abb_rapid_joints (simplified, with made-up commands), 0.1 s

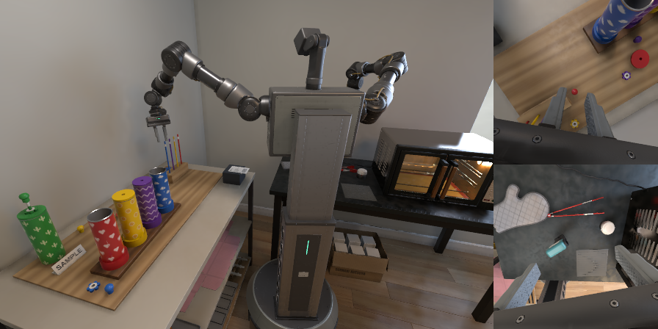R joints 126 38 -130 87 -76 29 133, 564 -386 1185, 0 0 -100, 0 -100 0, 110. L joints -9 128 -48 88 -51 48 115, 188 722 1143, -25 -16 -96, -53 85 -1, 28. Torso joints 843. Base. Camera -940 254 1532, 90 2 -43, 2 -100 0
T_ROB_R: MoveAbsJ [125.9,37.6,-129.9,86.7,-75.6,28.5,132.9], v10, fine, tool0;
T_ROB_R: g_MoveTo 110.0;
T_ROB_L: MoveAbsJ [-9.3,127.7,-47.8,88.5,-50.9,47.7,114.7], v10, fine, tool0;
T_ROB_L: g_MoveTo 27.9;
Set_torso [843.4];
Set_base [0.0,0.0,0.0];

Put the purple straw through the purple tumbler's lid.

T_ROB_R: MoveAbsJ [125.9,37.5,-129.9,86.6,-75.6,28.6,132.9], v10, fine, tool0;
T_ROB_L: MoveAbsJ [-20.4,126.0,-36.6,78.7,-53.9,54.7,120.8], v500, fine, tool0;
